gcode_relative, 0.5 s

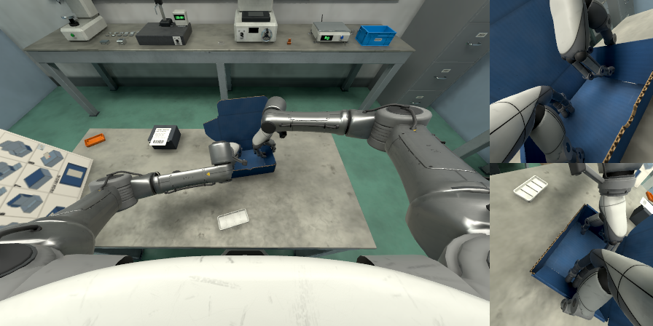R 598 -112 60, 7 -47 -88, -12 87 -47, 30, tips 15 28 134, 26 74 136, 7 74 135, -11 44 71. L 575 45 17, 0 0 -100, -98 22 0, 67, tips 12 -9 133, 26 -93 135, 6 -91 134, -11 -44 70. Base. Head 0 56. Camera 122 0 676, 56 0 -83, 0 -100 0

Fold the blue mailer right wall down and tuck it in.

T1 G91 G1 X0.8 Y-4.0 Z-1.3 A-20.3 B-2.9 C0.6 S19.2
T1 M100 (thumb) -0.1 -0.4 -0.8
T2 G91 G1 X0.0 Y0.4 Z0.0 A0.0 B0.0 C0.0 S68.8
